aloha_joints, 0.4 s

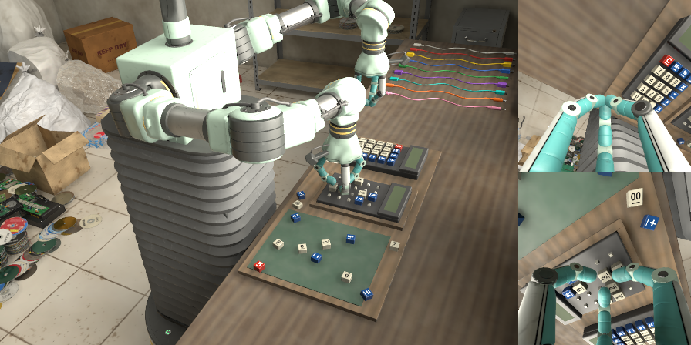R joints 100 15 -101 101 -112 96 115, 462 -14 53, 0 0 -100, -50 86 0, 26, tips 0 -21 132, 18 10 133, -18 10 133. L joints 107 61 -97 116 -117 115 -12, 425 315 122, 0 0 -100, 88 -48 -1, 0, tips 0 9 146, 6 -3 147, -7 -3 146. Torso joints 318. Base. Camera 769 -891 744, -43 70 -57, 88 47 -8
[1.869, 1.062, -1.695, 2.019, -2.049, 2.004, -0.208, 0.00, 0.000, 0.009, 0.146, 0.006, -0.003, 0.147, -0.007, -0.003, 0.146, 1.738, 0.270, -1.765, 1.755, -1.947, 1.667, 1.999, 0.18, 0.000, -0.021, 0.132, 0.018, 0.010, 0.133, -0.018, 0.010, 0.133, 0.318, 0.000, 0.000, 0.000]

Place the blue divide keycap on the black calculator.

[1.869, 1.062, -1.695, 2.019, -2.049, 2.004, -0.208, 0.00, 0.000, 0.005, 0.145, 0.001, 0.000, 0.144, -0.002, -0.001, 0.144, 1.742, 0.491, -1.774, 2.044, -2.003, 1.668, 2.158, 0.18, 0.000, -0.021, 0.132, 0.018, 0.010, 0.132, -0.018, 0.010, 0.133, 0.318, 0.000, 0.000, 0.000]
